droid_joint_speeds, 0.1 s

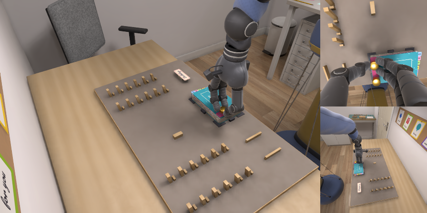R joints 121 20 -125 108 -59 20 -85, 733 -55 73, 1 0 -100, -18 -98 0, 12, tips 0 -20 176, 15 14 177, -15 17 178. Torso joints 619. Base. Camera 1160 328 571, -35 -66 -67, -87 50 -3

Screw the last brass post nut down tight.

[-0.14, 0.08, 0.22, -0.04, -0.23, -0.06, 1.77, 1.00, 0.000, 0.000, 0.000, 0.000, 0.000, 0.000, 0.000, 0.000, 0.000, -0.006, 0.000, 0.000, 0.00]
